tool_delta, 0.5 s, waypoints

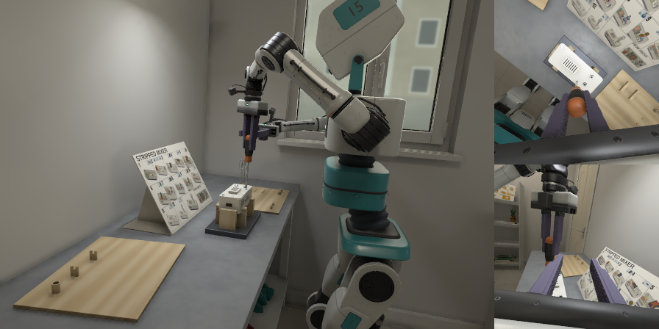R 14 156 1429, -49 6 -87, -87 -1 50, 55. L 19 184 1272, -2 100 1, -57 -2 82, 29. Base. Camera 486, 1 20 98, 100 -6 0

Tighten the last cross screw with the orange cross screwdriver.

R499501501500500500500 L504502506498498630472 B500500500
